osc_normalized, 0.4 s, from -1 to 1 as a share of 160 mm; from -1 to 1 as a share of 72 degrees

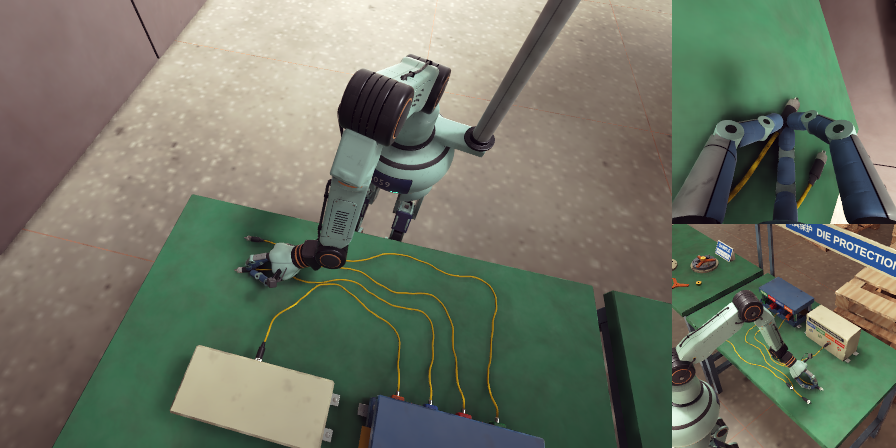R 520 -237 15, 32 -77 -55, -72 -58 38, 6, tips 0 -10 146, 11 6 145, -7 8 146. Base. Camera 755 68 867, -46 -16 -87, -39 92 4

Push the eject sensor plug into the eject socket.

[0.005, 0.009, 0.035, 0.000, 0.000, 0.000, 1.00, 0.000, 0.000, 0.000, 0.007, 0.001, 0.000, 0.000, 0.000, 0.000, 0.000, 0.000, 0.000]
